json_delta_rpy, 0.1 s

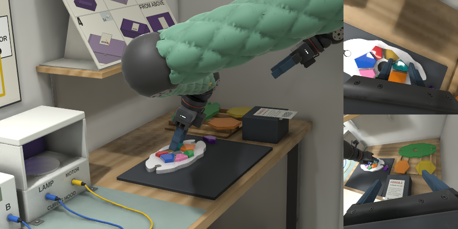R 496 -382 188, 77 24 -59, 21 -97 -11, 110. L 721 -105 35, 40 0 -92, 0 -100 0, 42. Camera 175 1313 578, 35 -89 -29, -93 -35 -4

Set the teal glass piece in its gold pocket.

{"left": {"position": {"x": 0.3, "y": 0.6, "z": 0.7}, "rotation": {"roll": 0.2, "pitch": 0.0, "yaw": 0.0}, "grip": 0.52}}
